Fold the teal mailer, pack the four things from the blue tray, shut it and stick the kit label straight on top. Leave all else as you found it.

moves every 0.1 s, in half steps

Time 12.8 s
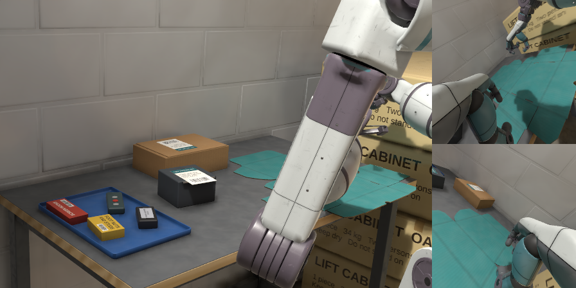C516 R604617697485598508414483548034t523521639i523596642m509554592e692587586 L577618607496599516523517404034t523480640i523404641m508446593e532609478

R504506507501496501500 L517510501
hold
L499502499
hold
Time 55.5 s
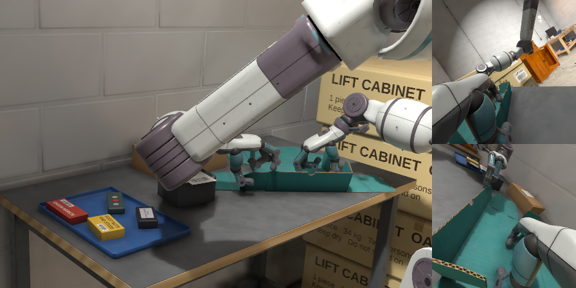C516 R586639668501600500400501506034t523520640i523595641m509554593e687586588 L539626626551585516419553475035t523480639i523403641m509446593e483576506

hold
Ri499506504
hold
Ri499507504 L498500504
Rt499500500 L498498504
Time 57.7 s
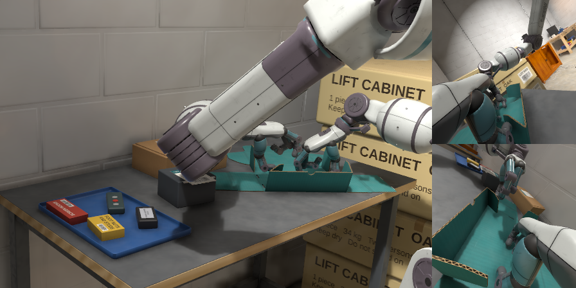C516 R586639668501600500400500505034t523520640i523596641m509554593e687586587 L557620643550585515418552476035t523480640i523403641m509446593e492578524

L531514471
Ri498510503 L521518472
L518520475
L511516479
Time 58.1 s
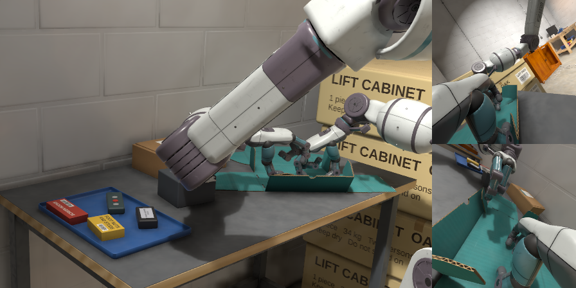C516 R587639668501600500400501505034t523520640i523596641m509554593e687587587 L562623637550585516418553476034t523480640i523403641m509446593e492580518

L505512487t500500501
Ri498511504 L490496512e494492508
R500524497 L482482539
R500512497 L485480563497500506500t500501500
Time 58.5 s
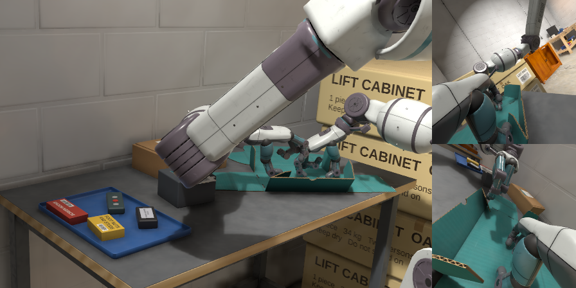C516 R587639667501600500400501505035t523520640i523597642m509554593e688587587 L560621640550585516419553476034t523480640i523403641m509446593e492579520

R500496497 L497494573495500513500
R497482497 L503498579495500515500
R500470500500500500500i499506501 L500502576495500518500
R508460503501500513500i501495498 L481508573493500525500e516456581
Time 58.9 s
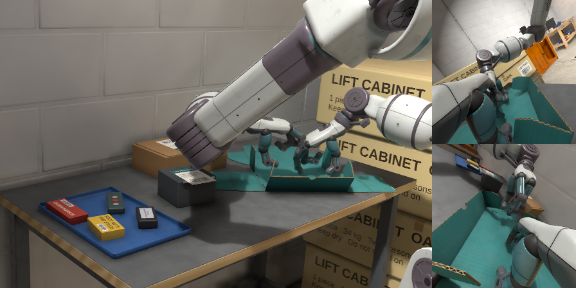C516 R586634668501600500400501505040t523520640i521606645m509554593e689586588 L559621656540591512413542474035t523480640i523403641m509446593e496575535

R527462505500500527500i502491497 L457520565492500532500e510448578
R556468505500500533500i501491497 L428522543490498531500e495450554
R585472503500500530500i501495498 L412518520493498525500
R603480496 L398510494495500518500
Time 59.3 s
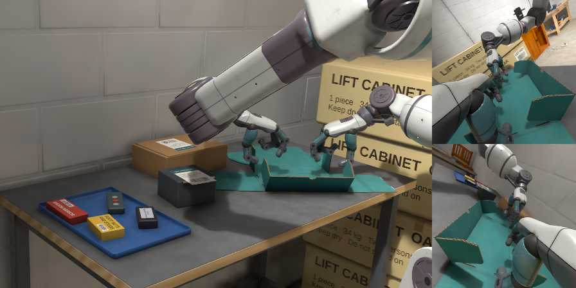C516 R596627669483599501402483505035t523520640i523597642m509554593e699587583 L546624664524597507407525472035t523480640i523403641m509446593e496565547

R611490490500500506500 L396504477497500511500
R612496488 L395502467498500507500
R614504490497500497500 L395506467498500504500e461482470
R612508494 L399512468498500504500e468482478
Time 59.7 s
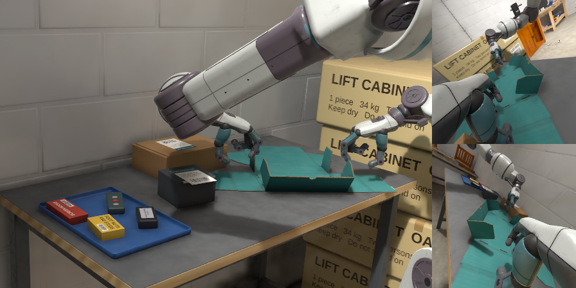C516 R621625667481598502402481505035t523520640i523596641m509554593e716586576 L521624658518598506406519472035t523481640i523403641m509446593e488561542

R608520498499500496500 L400518475497500503500e478484485
R588546500 L420546482e499498499
R562574502 L445572488499500501500e517510512
R530568502 L476568495e521514513
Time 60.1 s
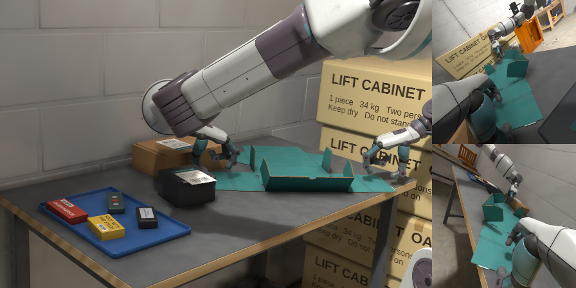C516 R638635667482598501402482505035t523520640i523596641m509554593e725584570 L507634654517598505406518472035t523481640i523403641m509446593e487560541

R507542504 L494544503
R497530500 L503530500
R499526496 L503526497
R499518496t501499501
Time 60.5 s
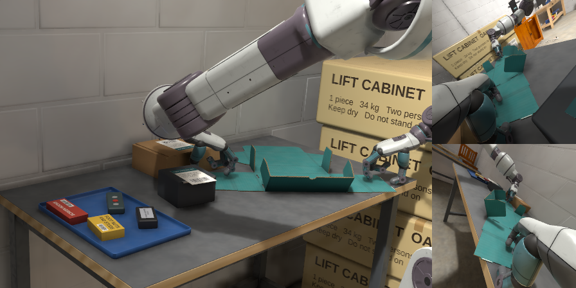C516 R638639667483599502402483505033t521522638i523596641m509554593e723585570 L506638654516599506406517471034t522479639i523403641m509446593e490561543

Lt501501501
Rt503497502 Lt502502501
Lt503502501
R494512500t503496503 L504514499t503503502
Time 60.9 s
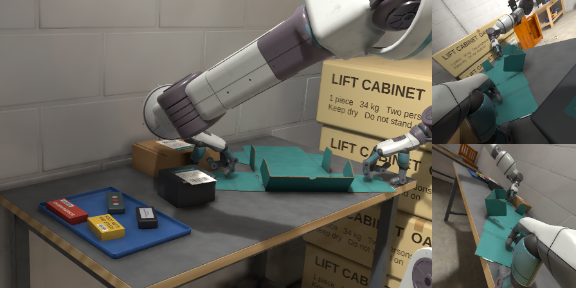C516 R638639667484599502401484505033t521522638i523596641m509554593e723585570 L506638654515599506406516471033t521478638i523403641m509446593e490561543

R487508501 L507506493
R480502502t503495503 L513500488t504504503
R473502500t503496503 L520498489
R470504498t503497503 L521500496t504503502
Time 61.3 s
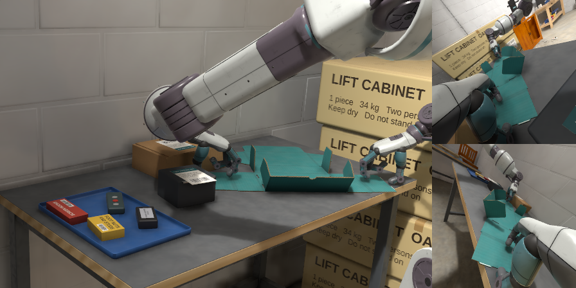C516 R635638667484599501401484505037t523518640i523596641m509554593e722585571 L509637652515599505405516472036t523481640i523403641m509446593e488563540

R479506498 L517504501500498497500
Rt502500501
Rt502502500 Lt503499500
Rt503503500 Lt503498500
R492512497498500504500t503504499 Lt503497499
R489510497t502504499 L508506500
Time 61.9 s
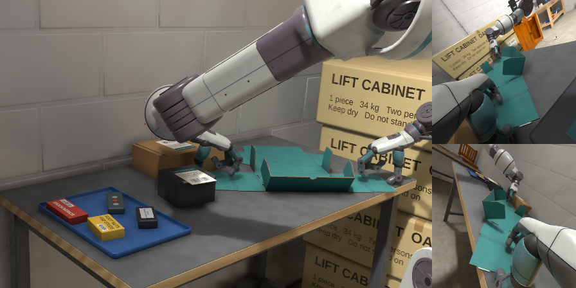C516 R634638667484599502401484505038t523517642i523596641m509554593e722585571 L509637653515599506406516471038t523483641i523403641m509446593e488563540

R487508495t502505499 L511504500t503496499
R486504497 L511500500
R486500497t502506498 L510496502t502495498
R487494498500500508500 L510490502500500494500t502494497
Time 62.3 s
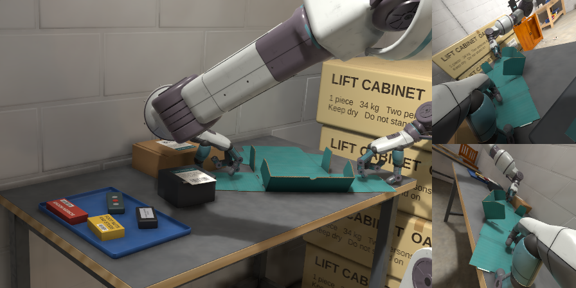C516 R633638667484599501401484505039t523516642i523596641m509554593e722586572 L509637652515599505406516471038t524484642i523403641m509446593e487563539

R489486497500500511500t502507496 L511484503502500490500t501493497
R489478497500502514500t502508496 L515478502503500486500t501492496
R487474495499502517500t501509495 L518476502503498483500t500492496
R482474495502500520500 L524474502506498483500t500491495
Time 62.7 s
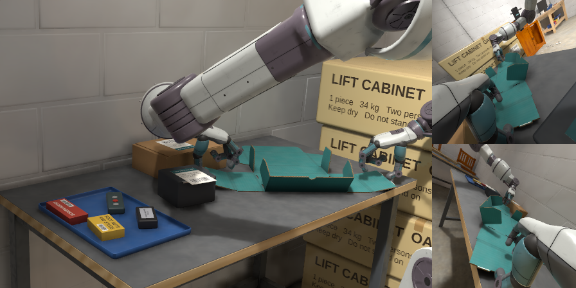C516 R633632667476597502403476504038t524517641i523596641m509554593e722586570 L509631653523597508407524472038t524483641i523403641m509446593e487562539

R476474495504500519500t501510495 L528476504509500483500t500491495
R469476496505502517500t500510496 L535478505510500485500t499490495
R462478497508502514500t500510496 L541482508510500485500
R453484497511500515500 L546486511513500488500e502518485
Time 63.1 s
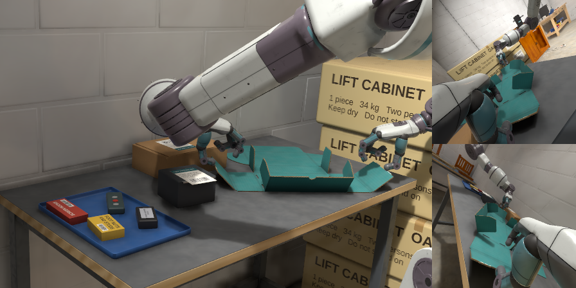C516 R630624667468594507405468503033t525522638i523596641m509554593e723587568 L513623653529594515409532474031t525477636i523403641m509446593e486563535

R448490500511500515500t499508497 L550492516515500489500t498494499e503520486
R448494502512500516500t499504500 L549498517516500488500e508524485
R450496505514500517500t498501502 L542498516516502485500t498501503
R466500504509500513500t498497504 L529502511513502488500t498505504
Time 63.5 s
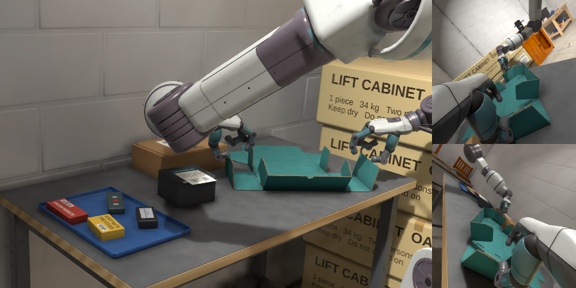C516 R621620667460590515409460499024t524530634i523596641m509554593e720590566 L522619655535591524411540478024t524469634i523403641m509446593e486566532

Rt498494505 Lt497509505
R493510504501500504500t496491506 Lt497510504
Rt498492504 Lt496512505
Rt499495501 Lt497508502
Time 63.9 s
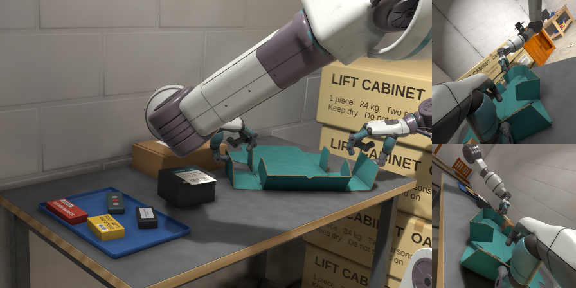C516 R620622667458590515409458499034t521521640i523596641m509554593e718592565 L523620657537590525412542479035t521480639i523403641m509446593e487568532

R500496500t500496500 Lt498505502
Lt498502501
Lt498500500
Rt500501500 L500504500t500498499
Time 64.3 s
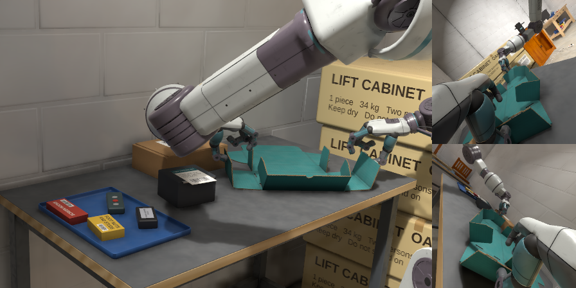C516 R620621667458589515410457499037t521518640i523596641m509554593e718591565 L523620656537589526412542479039t518484640i523403641m509446593e487568532

R497502500501500501500 L503504500501500499500t501497499
R482498498508498509500t501502500 L517498503507502493500t502497499
R463498496512498516500 L535496505516502488500t503497500
R452508493512498516500t501502499 L549506506517502486500t503498500
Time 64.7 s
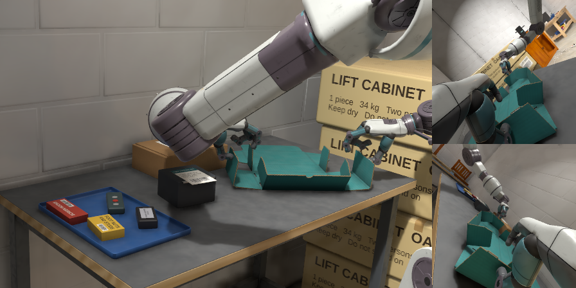C516 R615620667451585520413451495036t522519640i523596641m509554593e716593563 L527618657542585532414548483035t520481639i523403641m509446593e488570531

R445518491512498513500 L556520505515502489500t503498500
R445526491t501502500 L556526505509502495500
R449528493i500499500 L551528505t502499499i500501500
R458532496t501502498i500499498 L544532506t501498500i500503500m500500499
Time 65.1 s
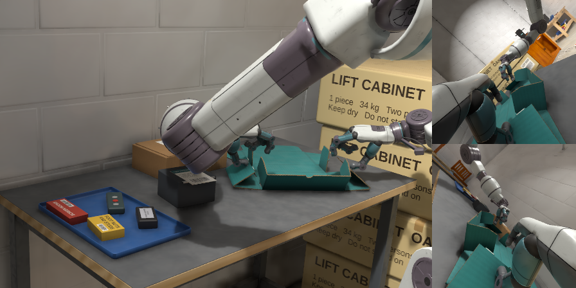C516 R604624666448582523415448492034t522520639i523596641m509554593e708598561 L538623659545582535415552487034t523479639i523404641m509446593e494576531

R466536496t501502497i500498497 L534536504t501494500i501507499m500500497e518512508
R492522500503498492500t501503496i500498498 L508522500501502507500t501487498i502513497m500501496
R518496502508496485500t501504500i501495500m500500499 L480496499502502517500t501486497i502514496m500500496
R538482506508496476500t501511499i501489498m500500496 L462482497499504525500t502484495i503515494m500500496
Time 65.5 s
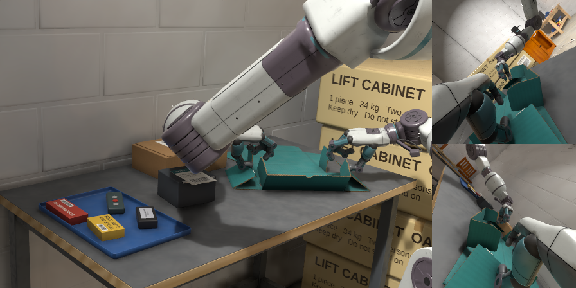C516 R604626666453585525412455489028t523525636i524592639m509554592e707597562 L538625659539585536411545489014t524466637i525418638m509446588e494576531

R541490500502494470500t501512498i502487496 L461488493495506530500t502485490i503515489m500500496
R545496504500494467500t502515496i503485494m500500496 L456496491493506531500t501506497i499494498m500500505
R546500509500494467500t502516492i503486492m500500496 L454500494493506531500t500518500i499492501
R544504506501498472500t501509495i501493495m500500496 L455508496493502528500t499517503i498491504
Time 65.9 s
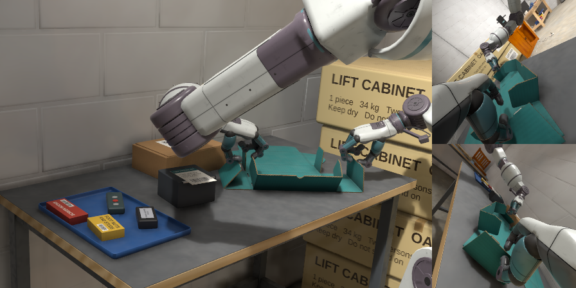C516 R614626667472593525404476485001t525543631i527574631m509554587e715590569 L528625657521593531403524491016t524469632i526418634m509446592e488568532

R538506506501504475500t501506497i501496498m500500496 L461510496496496525500t500505502i500500502
R531508504501506477500t500503500i500497501m500500496 L469510496496494523500t500495501i500503501
R523506504502506482500t500502500i500498501m500500496 L473508498498494518500t500493501i500504500e482480498
R518506505502504487500t500505499i501494500m500500496 L479508501498496513500t500495501i500502500
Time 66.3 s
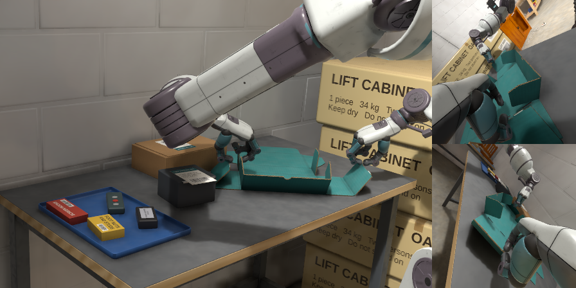C516 R621628668487595527401490489000t525547629i528571631m509554582e719587571 L522626657505596529401509487008t524462632i526420635m509446593e484564532

R514506503499502493500t499496504i499504504m500500511 L482508498498498507500t500501500i501504498m500500499
R510504502499500496500t499497503i499503503m500500511 L487508498t501497499i502510496m500500496
R510502502t499499502i499501502m500501507 L487508498t501496499i502512495
R510502502t500503500m500501498 L489506500t501490497i502514494m500500496
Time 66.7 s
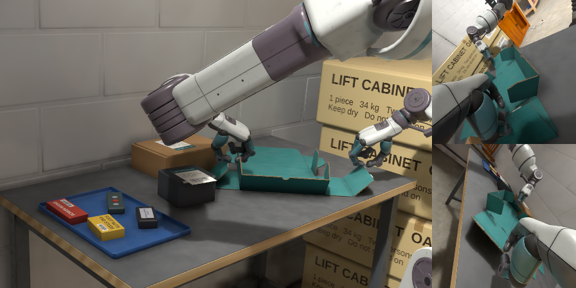C516 R623628668490596527401492489000t524546632i527572634m509554590e721586571 L519627656503596528401507486000t525455629i528431631m509446589e482562532

R510502502t500503499 L489504500t502488496i503514494m500500496
R507500502t500502500i500498500 L493502498t502489496i502512496m500500496
Rt500501500m500500499 Lt501491498i501509498m500500496
Lt501494499i498505500m500500496
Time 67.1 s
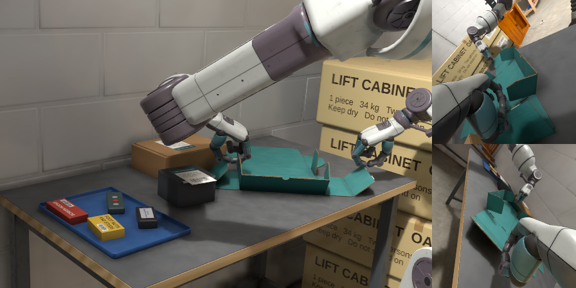C516 R625628669490596527401492489000t525548632i527570634m509554588e722586571 L518627656503596528401507486000t525451629i531437631m509446584e482562532

Rt500501500i500498500m500500499 Lt499504504i496493505m500500508
Rt500502499i500498499 Lt499501503i497496504
Rt500503499i500497499 L497504503
Rt500503499 Lt499500502i500501501
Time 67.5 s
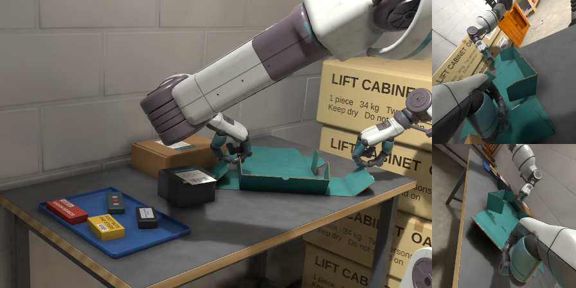C516 R625628668490596527401492489000t525550631i528568634m509554587e722586571 L518627656503596528401507486000t524450631i528432635m509446592e482562531

Rt500503499i500497499 Lt499500503
Rt500498502i500501502m500500506 Lt500501500i501503498m500500499
Rt500501502i500498502 Lt501494497i502509494m500500496
Rt500499501i500500501m500500504 Lt502488493i503516490
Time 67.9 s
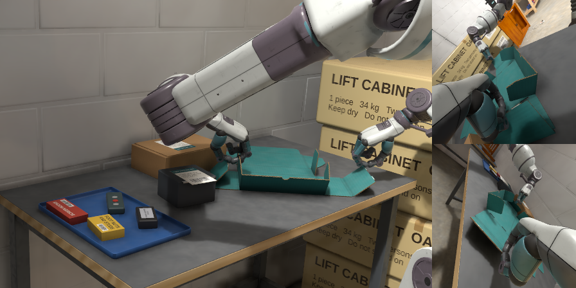C516 R625628668490596527401492489000t524550633i528567635m509554592e722586571 L518627656503596528401507486000t524448630i529434634m509446590e482562532

Rt500504498i500496498m500500499 Lt503487493m500500496
Rt501508496i501493496m500499496 Lt502492495i502510494m500500496
Rt500503499i500497499 Lt502496498i502505497m500500496
Rt500501500i500499500m500500496 Lt501501500i500501500m500500496
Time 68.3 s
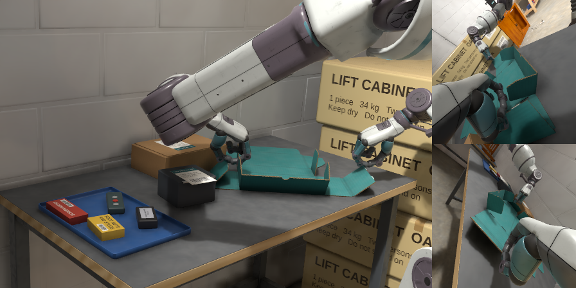C516 R625628669490596527401492489000t524551632i528566635m509553589e722586571 L518627656503596528401507486000t524449631i532435633m509446585e482562532

R499496493497502503500t500499501i500501501 L500504503499502496500t500502500i497499500m500500498
R498486477493508510500t498488505i498512504m500500501 L501508507496508484500t500506501i498495501m500500502
R495480469488514514500t498478506i497524506m500500503 L504514513492512477500t499508502i498493501m500500507
R492484471487516518500t497472506i496524505m499500506 L506522519491510476500t499513504i498489502m500499508
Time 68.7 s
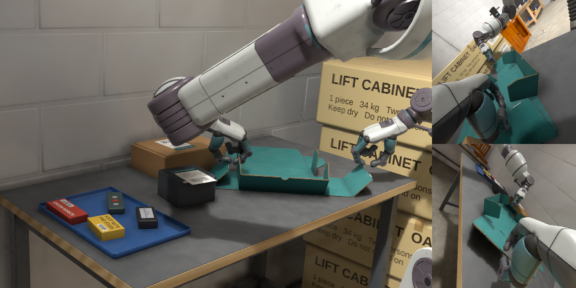C516 R624625664485596522401485496012t522536638i525583640m509554589e723587568 L519628657515596525402517491000t525451629i529429635m509446588e486563536

R488490478484516521500i497519502 L509528522489506480500t499511504i499493501m500500506
R485494481481516521500t499489501 L513536520488502484500t499513505i499494500
R484494482482516519500t501496500 L518536516488502487500t499514504i498494500
R485494481484516521500t502499500i500501500 L512534510489502491500t499517503i498492500
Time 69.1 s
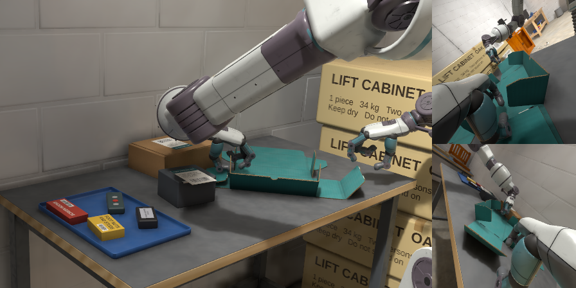C516 R620624659473595513405472510035t522520640i523597641m508554593e723590562 L522634661526595516404528491010t524464633i527420636m509446593e495564546

R488500484487514518500 L506534503492502494500t499515502
R492508491491508508500t501500500 L500532500496500498500t499512502
R494512497 L500528500t500506501
Lt500503500
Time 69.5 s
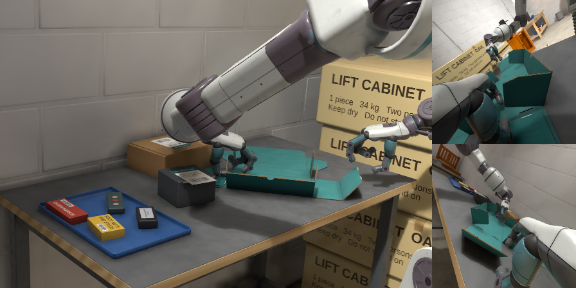C516 R619624657468594509407467516035t523520640i523596641m508554593e722592559 L523637661526595514404528491021t524472633i526415636m509446593e499564551

R497506503 Lt500502500i499501500
L499522499t500501500
Lt501501500
Lt501500500
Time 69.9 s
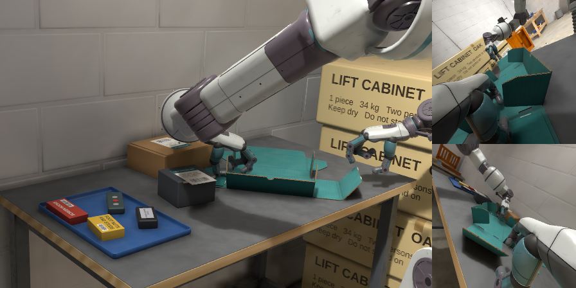C516 R619625657468594509407467516035t523520640i523596641m508554593e722593558 L522638661524596514404526490019t523470632i525416636m509446593e498564550

hold
R498498507 Lt501500500
R497498508
Lt502500501
Lt502499501
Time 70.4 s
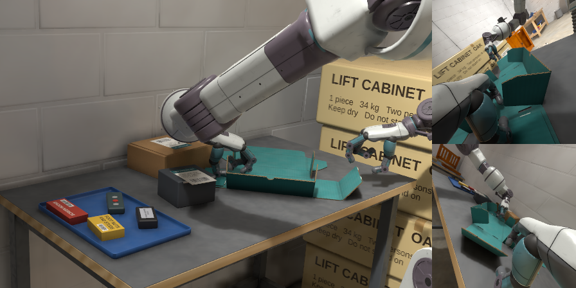C516 R619625658468594509407467516035t523520640i523596641m508554593e721593559 L522638661524596514404525490018t523469632i525416636m509446593e498564550

hold
R497498500500502500500 Lt502500502
R493486469503512500500e511514457 L510518499
R488472429506524503500 L514518498
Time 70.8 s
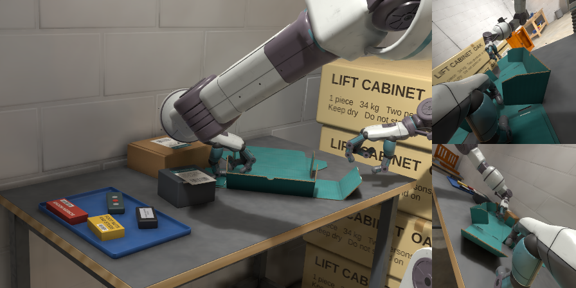C516 R618624656469594511408467519035t523520640i523596641m508554593e722593556 L522638661524596514404526490016t524468632i525416636m509446593e498564550

R487474430506522503500 L520518495
R493484466 L526518495
R497496500501502501500 L526518498
L524518499
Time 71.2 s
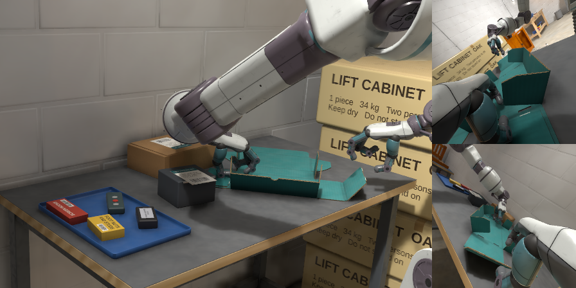C516 R617620646468593517410465527035t523520640i523596641m508554593e725596546 L525638660525596514404526491016t524468632i525416636m509446593e499566549

L521518496t502500501
L519518496
L514518495
L511518498
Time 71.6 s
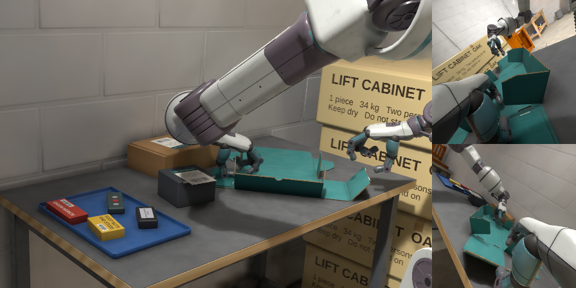C516 R617620647468593516410465527035t523520640i523596641m508554593e725596546 L527638660525596514404526491015t524467632i525416636m509446593e499566549

hold
Lt503501502
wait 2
R501502501
R501504501
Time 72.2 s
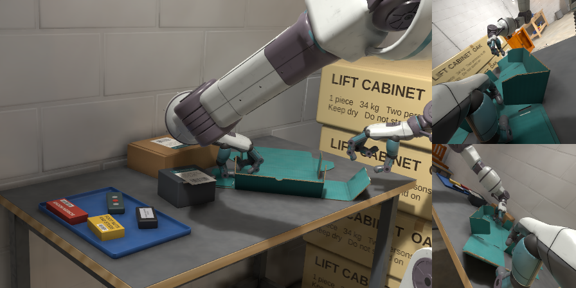C516 R617620647468593516410465527035t523520640i523596641m508554593e725596546 L528638660525596514404526491016t524467632i525416636m509446593e499566549

R500504500
Lt502502502
hold
hold
R490508504
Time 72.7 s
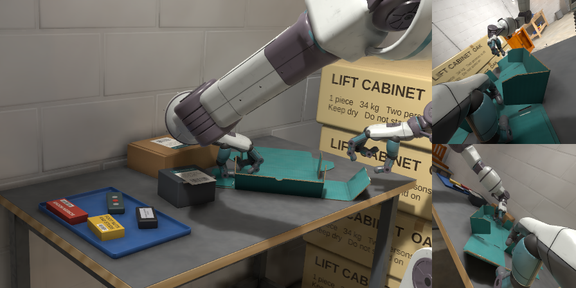C516 R617620647468593516410465527035t523520640i523596641m508554593e725596546 L528638660525596514404527491016t524467633i525416636m509446593e499566549

R481516504
R481518504
R487516504
R491512503
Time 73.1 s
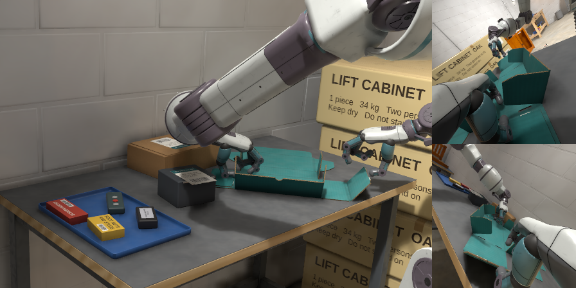C516 R613623647468593516410465527035t523520640i523596641m508554593e723597546 L528638660525596514404527491016t524467633i525416636m509446593e499566549

R491510503
R481498504504500502500
R470490506508500503500
R460484504514500506500
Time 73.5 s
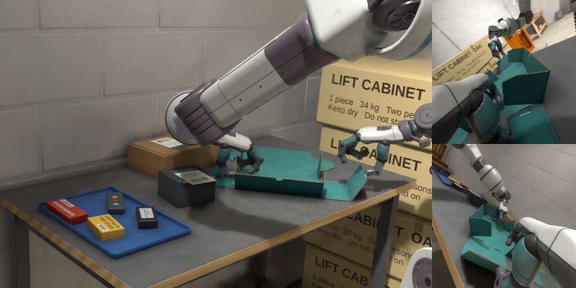C516 R609622648467592520411462526035t523520640i523596641m508554593e720598546 L528638660525596514404527491016t524467633i525416636m509446593e499566549

R457484504518500511500
R458488501521498513500
R459494503521498513500
R472500502514498509500
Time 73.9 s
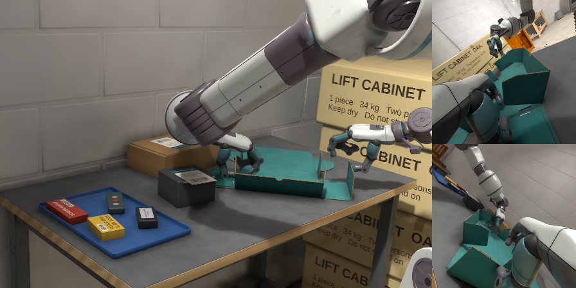C516 R600619648459585532414452519035t523520640i523596641m508554593e716601543 L528638660525596514404527491016t524467633i525416636m509446593e499566549

Lt501502503
hold
hold
R479516506503500503500t500501500i500499500
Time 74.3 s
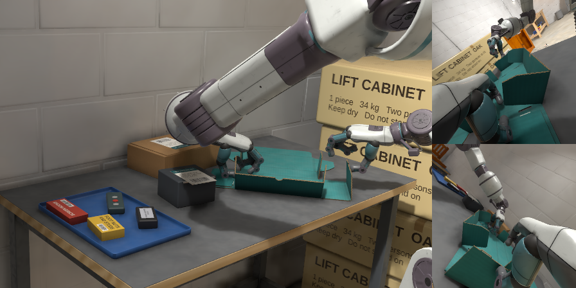C516 R600620648458585533415451518035t523520640i523596641m508554593e715602543 L528638660525596514404527491016t524468633i525416636m509446593e499566549

R457528510504500502500t500505499i500495499m501500498e460516501
R447536511499500499500m501500497e449518510
R453536514492502494500m500500497
R461540511488502490500t500503499i500498499m500500497
